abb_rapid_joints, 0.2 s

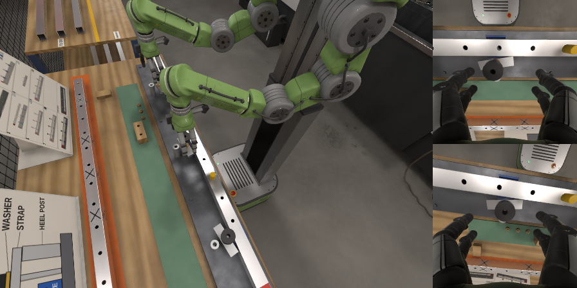R joints 19 -18 64 67 59 -147 -59, 452 -322 140, 1 0 -100, -17 99 0, 109, tips 18 -63 147, 18 62 147, -18 62 147, -18 -62 147. L joints -18 -18 60 71 116 152 44, 446 80 140, 0 1 -100, 2 100 1, 106, tips 19 61 147, 18 -61 147, -18 -61 147, -18 61 147. Torso joints 840. Base. Camera 560 503 752, -29 -48 -83, -91 41 8
T_ROB_R: MoveAbsJ [18.6,-18.2,64.0,66.7,59.2,-146.5,-59.1], vmax, fine, tool0;
T_ROB_R: g_MoveTo 109.0;
T_ROB_R: Set_thumb [18.2,-62.7,146.7];
T_ROB_R: Set_index [18.4,62.3,147.0];
T_ROB_R: Set_middle [-18.4,62.4,147.1];
T_ROB_R: Set_ring [-18.4,-62.4,147.1];
T_ROB_L: MoveAbsJ [-18.0,-17.6,60.3,71.3,116.4,151.6,43.6], vmax, fine, tool0;
T_ROB_L: g_MoveTo 106.3;
T_ROB_L: Set_thumb [18.6,61.4,146.9];
T_ROB_L: Set_index [18.4,-60.9,147.0];
T_ROB_L: Set_middle [-18.4,-60.7,147.2];
T_ROB_L: Set_ring [-18.4,60.7,147.2];
Set_torso [839.7];
Set_base [0.0,0.0,0.0];

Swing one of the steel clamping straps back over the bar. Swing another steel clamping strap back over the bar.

T_ROB_R: MoveAbsJ [18.6,-18.5,64.8,66.2,59.3,-146.6,-59.1], vmax, fine, tool0;
T_ROB_R: g_MoveTo 109.5;
T_ROB_R: Set_thumb [18.2,-62.8,146.6];
T_ROB_R: Set_index [18.4,62.7,146.9];
T_ROB_R: Set_middle [-18.4,62.7,147.0];
T_ROB_R: Set_ring [-18.4,-62.8,147.0];
T_ROB_L: MoveAbsJ [-20.2,-13.1,55.9,71.9,115.7,152.9,54.9], vmax, fine, tool0;
T_ROB_L: g_MoveTo 109.8;
T_ROB_L: Set_thumb [18.5,62.9,146.8];
T_ROB_L: Set_index [18.4,-63.0,146.8];
T_ROB_L: Set_middle [-18.4,-62.8,147.0];
T_ROB_L: Set_ring [-18.4,62.8,147.0];
Set_torso [838.5];
Set_base [-0.2,-0.1,0.0];
